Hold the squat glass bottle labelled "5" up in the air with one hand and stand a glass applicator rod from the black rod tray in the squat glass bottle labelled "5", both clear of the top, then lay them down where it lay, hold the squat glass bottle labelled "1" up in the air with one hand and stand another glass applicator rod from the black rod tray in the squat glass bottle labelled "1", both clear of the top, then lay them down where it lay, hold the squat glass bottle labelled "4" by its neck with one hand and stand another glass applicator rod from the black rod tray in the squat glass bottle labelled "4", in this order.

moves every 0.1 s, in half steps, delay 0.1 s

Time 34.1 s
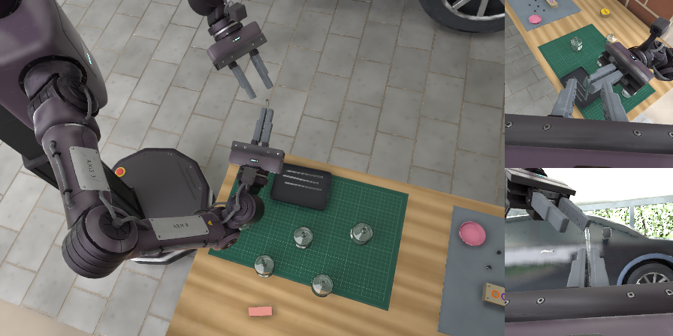C565 R493679368525468591597500474004e426646289 L491670372544561435417500444032e416656470

L508518482
L506512488
L504506492
L500502496
hold
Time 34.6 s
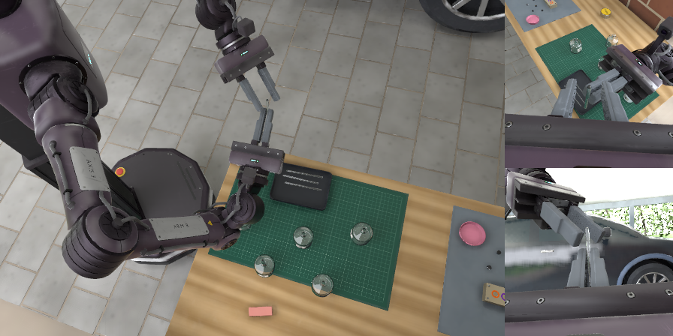C565 R493679368525468591597500474004e426646289 L494674367544561435417500444032e417656466

hold
L496498502500500500468
hold
L496498500
hold
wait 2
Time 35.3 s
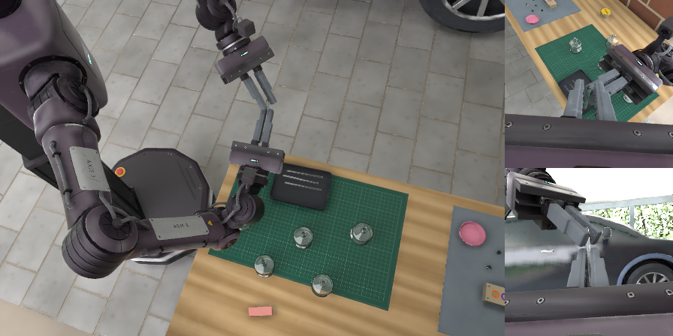C565 R493679368525468592597500474004e426646289 L494674367544561435417500444005e417656466

R496496502500500500528
hold
hold
hold
hold
hold
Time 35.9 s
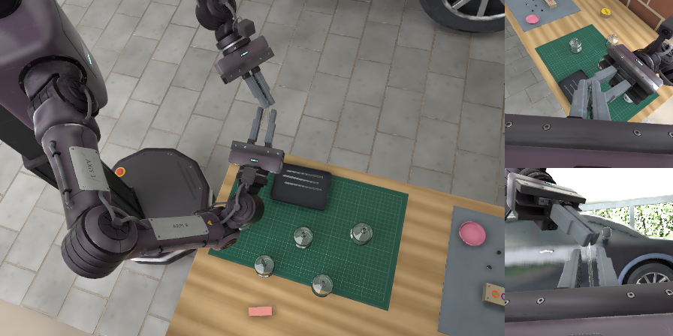C565 R493679368525468592597500474026e426646289 L494674367544561435417500444004e417656466

hold
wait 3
R494500484498500500500
R494500464496502502500
R498502440490508506500
R504508420484514512500e466464492
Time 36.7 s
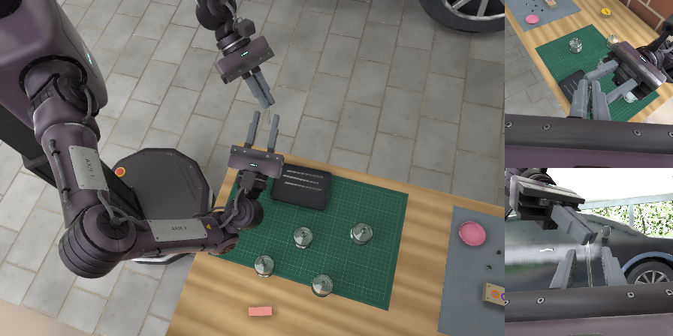C565 R492679364526470592596500473032e425644289 L494674367544561435417500444004e417656466

R514518402476520518500e450466486
R522526392472524522507e442466488
R524542390470526524500e456470494
R526552392470528522524e476474500
R528558392468528522500
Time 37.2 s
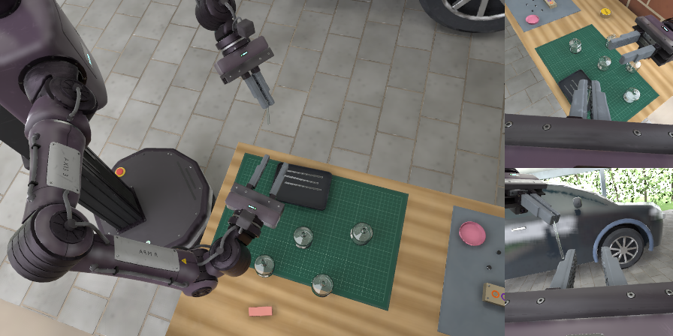C565 R498688334549501587587509452032e411632286 L493674367544561435417500444004e417656466

R526560392468528524540
R524560392470528524527
R522560392470530522518
R522564394472528520500
R520570398472526520500
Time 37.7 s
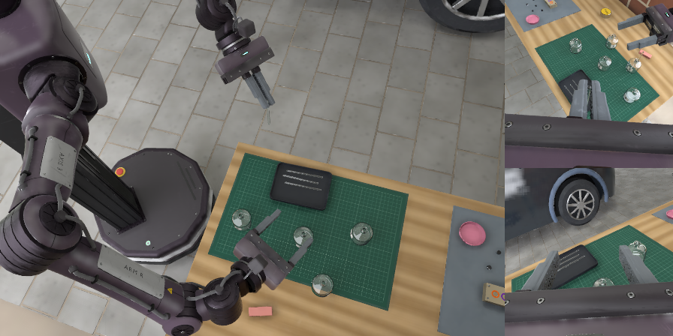C565 R505704306565533569571509430078e411627288 L494674367544561435417500444004e417656466

R518574408474526518500
R516572418478524516500
R510558436482518512500
R506538458486512508500
R502518480
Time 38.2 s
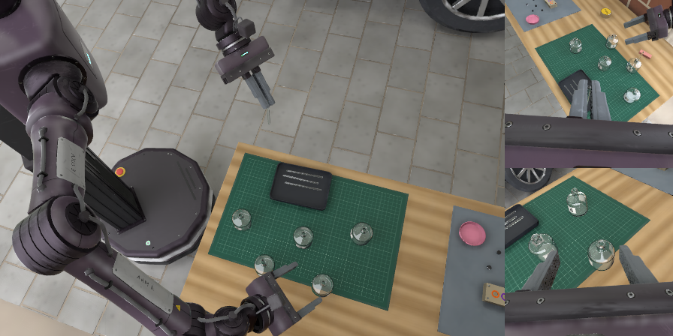C565 R511723281570556544553501415078e417631288 L494674367544561435417500444004e417656466

hold
R496500502500502500500
hold
R498498502
hold
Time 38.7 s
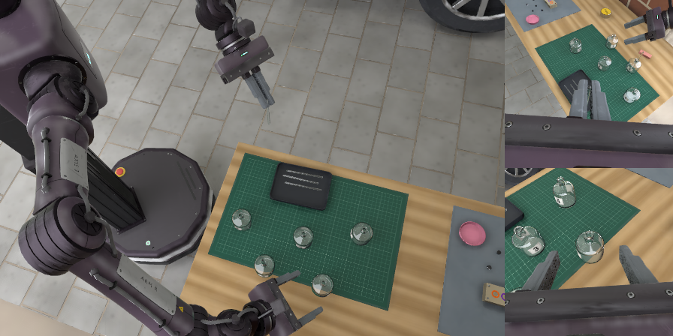C565 R511725278570559540550500413078e418632289 L494674367544561435417500444004e417656466

R502506506
R508518508
R516526512
R522530514
R526530518
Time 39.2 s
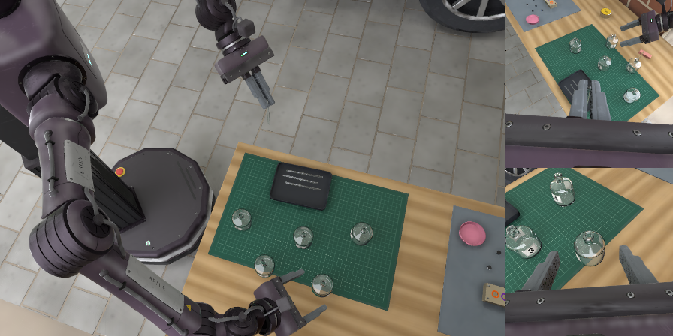C565 R515730280570559540550500413078e420636288 L494674367544561435417500444004e417656466

R526526516
R522520516
R518514512 L496498502
R510508508
R506504506
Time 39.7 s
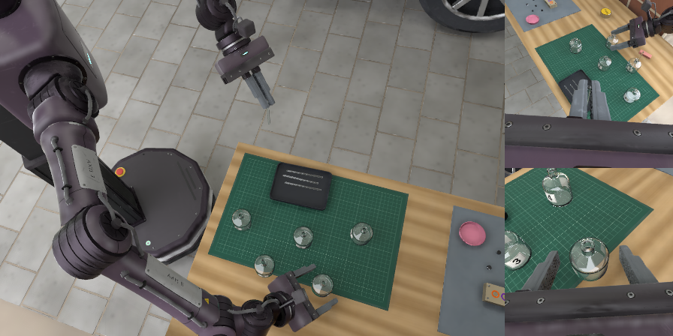C565 R521737284570559540550500413078e424643289 L494674367544561435417500444004e417656466

hold
hold
R496496500500498500460
R496496502500498500460
R498498502500500500460
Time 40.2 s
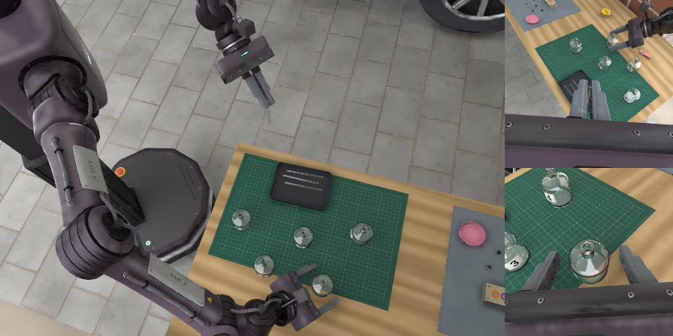C565 R522738284570559541551500414078e425644289 L494674367544561435417500444004e417656466

hold
hold
R496496500500500500460
R496496500500500500460
R496496502500500498490
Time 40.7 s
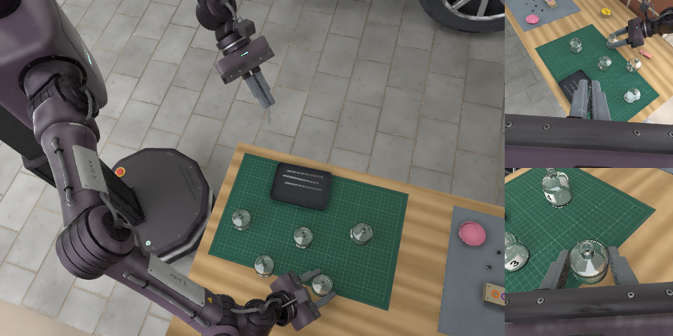C565 R522738284570559541550500414049e425644289 L494674367544561435417500444004e417656466

R498496502500500498490
R498498502500500500490
hold
hold
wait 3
R496486502
